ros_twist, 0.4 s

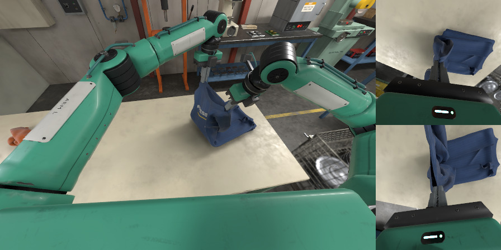R 481 -185 1130, 29 23 -93, 38 -92 -11, 2. L 666 -110 1133, -7 8 -99, 38 -92 -10, 3. Base. Head -3 52. Camera 132 -6 1468, 62 -3 -79, -5 -100 0

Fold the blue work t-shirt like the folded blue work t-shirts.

right_twist: {linear: {x: 0.057, y: 0.120, z: -0.022}, angular: {x: -0.10, y: -0.02, z: -0.01}}
right_gripper: {position: 0.000}
left_twist: {linear: {x: -0.040, y: 0.081, z: -0.044}, angular: {x: -0.08, y: -0.04, z: 0.01}}
left_gripper: {position: 0.000}
cmd_vel: {linear: {x: 0.000, y: 0.000}, angular: {z: 0.000}}
head: {pan: 0.00, tilt: 0.00}
